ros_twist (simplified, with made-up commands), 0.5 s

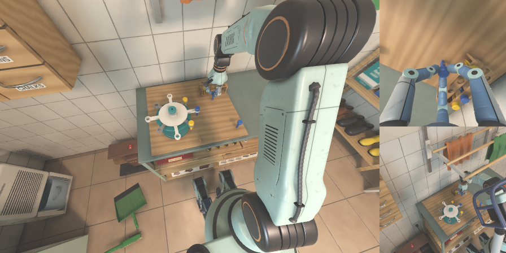R 519 -64 79, 1 0 -100, 100 3 1, 19, tips 0 -15 146, 16 10 146, -16 9 146. Base. Camera 54 194 596, 48 -12 -87, -25 -97 0

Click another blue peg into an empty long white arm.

twist: {linear: {x: -0.002, y: 0.179, z: 0.111}, angular: {x: 0.00, y: -0.01, z: 0.73}}
gripper: {position: 0.004}
thumb: {thumb_x: 0.000, thumb_y: 0.000, thumb_z: 0.000}
index: {index_x: 0.000, index_y: 0.000, index_z: 0.000}
middle: {middle_x: 0.000, middle_y: 0.000, middle_z: 0.000}
cmd_vel: {linear: {x: 0.000, y: 0.000}, angular: {z: 0.000}}
